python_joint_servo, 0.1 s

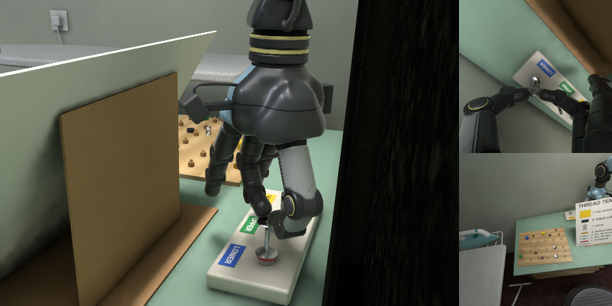R joints 31 54 33 91 -37 47 -107, 788 -117 837, 0 -1 -100, -57 82 0, 16, tips 0 -23 158, 30 106 171, 0 16 161, -30 106 171. Torso joints 496. Camera 843 -566 1077, -21 92 -34, 97 23 2
arm.servo_j([0.541, 0.937, 0.578, 1.582, -0.653, 0.823, -1.874])
arm.gripper.move(0.016)
arm.move_thumb(0.000, -0.023, 0.158)
arm.move_index(0.030, 0.106, 0.171)
arm.move_middle(0.000, 0.016, 0.161)
arm.move_ring(-0.030, 0.106, 0.171)
torso.move(0.496)

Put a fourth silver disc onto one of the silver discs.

arm.servo_j([0.539, 0.943, 0.574, 1.582, -0.656, 0.816, -1.872])
arm.gripper.move(0.001)
arm.move_thumb(0.000, -0.020, 0.157)
arm.move_index(0.030, 0.106, 0.170)
arm.move_middle(0.000, 0.011, 0.158)
